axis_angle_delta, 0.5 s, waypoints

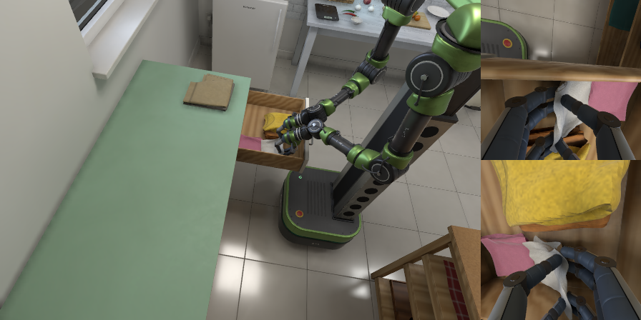R 366 -53 73, 22 0 -97, -97 1 -22, 0, tips 0 -7 142, 12 8 144, -12 8 144. L 366 38 73, 23 0 -97, 97 0 23, 0, tips 0 8 141, 12 -9 145, -12 -7 145. Base. Camera 557 922 1190, 0 -58 -82, -99 -14 9

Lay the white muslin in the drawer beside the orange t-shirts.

right position: -2.1 0.0 -2.1; rotation: -0.03 1.00 0.06 6.8; thumb: 0.0 1.3 -0.7; index: 0.0 -1.1 -0.5; middle: 0.0 -1.0 -0.4
left position: -2.1 0.0 -2.1; rotation: -0.03 1.00 -0.01 6.7; thumb: 0.0 -1.2 -0.5; index: 0.0 1.3 -0.5; middle: 0.0 1.0 -0.5
base: 0.0 0.0 0.0
